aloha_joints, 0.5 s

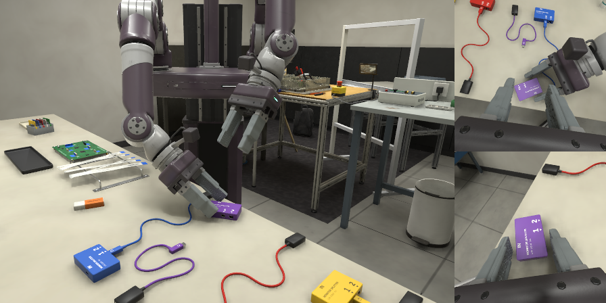R joints -10 61 35 56 86 44 39, 545 52 25, 17 74 -66, 97 -23 -1, 58. L joints -1 30 26 99 98 24 44, 537 92 156, 44 -42 -80, -69 -72 0, 49. Torso joints 793. Camera 1164 95 344, -95 -3 -31, -3 100 1
[-0.012, 0.519, 0.452, 1.729, 1.718, 0.427, 0.766, 0.52, -0.171, 1.058, 0.607, 0.985, 1.500, 0.772, 0.684, 0.62, 0.793]

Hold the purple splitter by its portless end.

[-0.012, 0.519, 0.452, 1.728, 1.719, 0.427, 0.765, 0.52, -0.173, 1.061, 0.601, 0.984, 1.490, 0.765, 0.694, 0.36, 0.793]
